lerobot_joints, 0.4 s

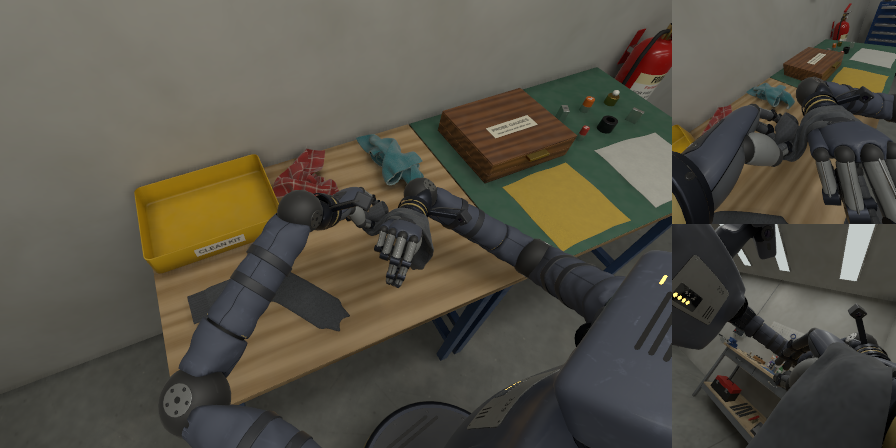R joints 41 26 -35 97 141 -80 -65, 381 -10 236, -48 74 -46, -24 40 89, 10, tips 15 35 124, 23 59 125, 6 59 125, -10 40 66, -22 39 60. L joints 84 29 -72 96 97 -58 29, 509 -51 229, -34 -38 -86, -71 71 -3, 6, tips 23 -49 121, 23 -99 126, 5 -41 123, -10 -42 57, -22 -42 52. Torso joints 652. Base. Camera 159 264 875, 49 -32 -81, -56 -83 -1
{"right_j1.pos": 40.9, "right_j2.pos": 25.6, "right_j3.pos": -35.1, "right_j4.pos": 97.2, "right_j5.pos": 141.0, "right_j6.pos": -79.9, "right_j7.pos": -64.6, "right_grip.pos": 10, "right_thumb_x.pos": 14.8, "right_thumb_y.pos": 34.5, "right_thumb_z.pos": 124.4, "right_index_x.pos": 23.4, "right_index_y.pos": 59.4, "right_index_z.pos": 125.5, "right_middle_x.pos": 6.2, "right_middle_y.pos": 59.5, "right_middle_z.pos": 125.2, "right_ring_x.pos": -9.8, "right_ring_y.pos": 40.0, "right_ring_z.pos": 65.9, "right_little_x.pos": -21.6, "right_little_y.pos": 39.1, "right_little_z.pos": 59.6, "left_j1.pos": 84.0, "left_j2.pos": 29.1, "left_j3.pos": -72.3, "left_j4.pos": 95.7, "left_j5.pos": 97.0, "left_j6.pos": -58.4, "left_j7.pos": 28.6, "left_grip.pos": 6, "left_thumb_x.pos": 23.0, "left_thumb_y.pos": -48.5, "left_thumb_z.pos": 120.8, "left_index_x.pos": 23.4, "left_index_y.pos": -98.8, "left_index_z.pos": 126.3, "left_middle_x.pos": 5.4, "left_middle_y.pos": -40.6, "left_middle_z.pos": 122.5, "left_ring_x.pos": -10.0, "left_ring_y.pos": -42.2, "left_ring_z.pos": 57.1, "left_little_x.pos": -21.9, "left_little_y.pos": -41.9, "left_little_z.pos": 51.8, "t1.pos": 651.9, "forward.pos": 0.0, "left.pos": 0.0, "turn_left.pos": 0.0}

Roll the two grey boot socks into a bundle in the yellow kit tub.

{"right_j1.pos": 40.9, "right_j2.pos": 25.6, "right_j3.pos": -35.1, "right_j4.pos": 97.2, "right_j5.pos": 141.0, "right_j6.pos": -79.9, "right_j7.pos": -64.6, "right_grip.pos": 10, "right_thumb_x.pos": 14.6, "right_thumb_y.pos": 34.8, "right_thumb_z.pos": 124.8, "right_index_x.pos": 23.4, "right_index_y.pos": 59.5, "right_index_z.pos": 125.5, "right_middle_x.pos": 6.2, "right_middle_y.pos": 59.6, "right_middle_z.pos": 125.2, "right_ring_x.pos": -10.6, "right_ring_y.pos": 40.0, "right_ring_z.pos": 66.2, "right_little_x.pos": -21.3, "right_little_y.pos": 38.4, "right_little_z.pos": 59.5, "left_j1.pos": 84.0, "left_j2.pos": 29.1, "left_j3.pos": -72.3, "left_j4.pos": 95.7, "left_j5.pos": 97.0, "left_j6.pos": -58.4, "left_j7.pos": 28.6, "left_grip.pos": 12, "left_thumb_x.pos": 16.1, "left_thumb_y.pos": -44.0, "left_thumb_z.pos": 121.9, "left_index_x.pos": 23.3, "left_index_y.pos": -98.5, "left_index_z.pos": 126.2, "left_middle_x.pos": 5.7, "left_middle_y.pos": -43.4, "left_middle_z.pos": 124.0, "left_ring_x.pos": -10.0, "left_ring_y.pos": -42.1, "left_ring_z.pos": 56.9, "left_little_x.pos": -21.1, "left_little_y.pos": -41.9, "left_little_z.pos": 51.0, "t1.pos": 651.9, "forward.pos": 0.0, "left.pos": 0.0, "turn_left.pos": 0.0}
